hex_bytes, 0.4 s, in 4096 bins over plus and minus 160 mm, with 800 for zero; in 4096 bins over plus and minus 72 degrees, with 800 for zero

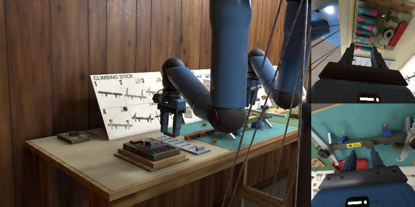R 450 262 1505, -2 98 18, -75 10 -66, 42. L 59 301 1110, -2 100 5, -67 -5 74, 50. Base. Camera 1226, 0 18 98, 100 -2 0

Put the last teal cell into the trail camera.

8008008008008008008E380F7D596784C819804836800800800
